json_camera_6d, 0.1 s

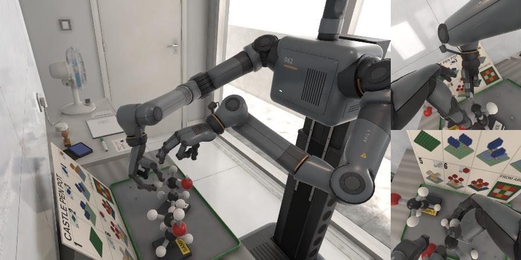R -122 165 799, 72 66 22, -68 73 7, 19, tips 17 29 123, 25 64 124, 6 65 124, -14 43 56. L -52 82 772, -38 81 45, 80 5 60, 96, tips 17 13 122, 29 -106 123, 6 -107 125, -13 -41 66. Base. Camera 1481, 2 -88 -47
{"right": {"position": [-0.122, 0.165, 0.799], "rotation": [0.114, 0.206, -0.972, -0.684, 0.726, 0.073], "gripper": 0.019, "thumb": [0.017, 0.029, 0.123], "index": [0.025, 0.064, 0.124], "middle": [0.006, 0.065, 0.124], "ring": [-0.014, 0.043, 0.056]}, "left": {"position": [-0.052, 0.082, 0.772], "rotation": [-0.458, -0.588, 0.667, 0.801, 0.052, 0.596], "gripper": 0.096, "thumb": [0.017, 0.013, 0.122], "index": [0.029, -0.106, 0.123], "middle": [0.006, -0.107, 0.125], "ring": [-0.013, -0.041, 0.066]}, "base": [0.000, 0.000, 0.000]}

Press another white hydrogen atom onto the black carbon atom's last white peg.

{"right": {"position": [-0.121, 0.165, 0.798], "rotation": [0.114, 0.205, -0.972, -0.684, 0.726, 0.073], "gripper": 0.006, "thumb": [0.018, 0.028, 0.123], "index": [0.025, 0.064, 0.124], "middle": [0.006, 0.065, 0.124], "ring": [-0.013, 0.043, 0.056]}, "left": {"position": [-0.052, 0.082, 0.772], "rotation": [-0.458, -0.588, 0.667, 0.801, 0.052, 0.596], "gripper": 0.096, "thumb": [0.017, 0.013, 0.122], "index": [0.029, -0.107, 0.123], "middle": [0.006, -0.107, 0.125], "ring": [-0.013, -0.041, 0.066]}, "base": [0.000, 0.000, 0.000]}
